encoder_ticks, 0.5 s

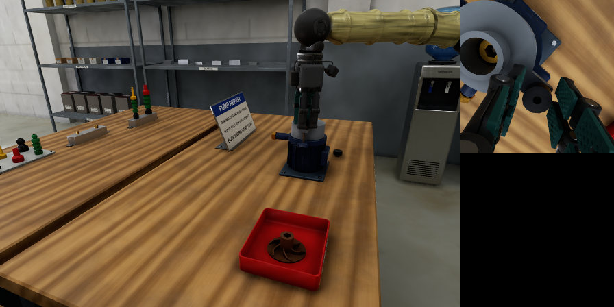R joints 136 52 58 103 -64 -91 13, 693 -313 177, 1 -1 -100, -50 87 -1, 36. Torso joints 425. Camera 491 471 390, 46 -81 -36, -88 -48 -3
3599,2645,2706,3225,1325,1016,2198,36,425

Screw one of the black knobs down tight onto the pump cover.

3543,2663,2781,3225,1296,980,1547,36,426
